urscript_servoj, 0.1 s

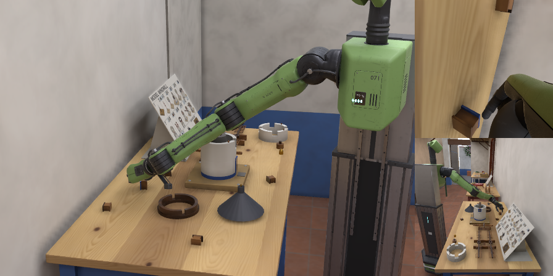R joints -5 56 58 -77 24, 194 -743 846, -82 -34 -46, 48 -85 -23, 25, tips 15 19 124, 15 75 125, 7 43 74, -10 40 66. Torso joints 741. Base. Camera 1703 291 1643, -84 -43 -34, -45 89 0
servoj([-0.0859, 0.9710, 1.0143, -1.3416, 0.4138])
rq_move(188)
set_thumb([0.015, 0.019, 0.124])
set_index([0.015, 0.075, 0.125])
set_middle([0.007, 0.043, 0.074])
set_ring([-0.010, 0.040, 0.066])
set_torso([0.741])
set_base([0.000, 0.000, 0.0000])

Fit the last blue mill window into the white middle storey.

servoj([-0.0786, 0.9574, 0.9882, -1.3042, 0.4176])
rq_move(186)
set_middle([0.007, 0.044, 0.074])
set_torso([0.738])
set_base([0.000, 0.000, -0.0003])
